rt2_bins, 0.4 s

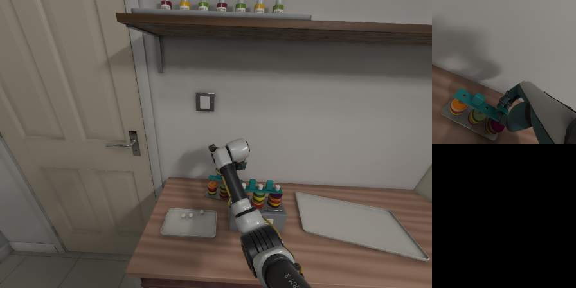R 621 -473 141, 5 2 -100, 69 -72 2, 6, tips 15 36 124, 24 56 126, 6 57 125, -10 42 56, -22 42 51. Base. Camera 111 -53 622, 76 -48 -45, -52 -86 4

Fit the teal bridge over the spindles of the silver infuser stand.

0 129 128 121 129 127 129 255 129 128 128 128 128 128 128 128 128 128 128 128 128 128 128 128 128 128
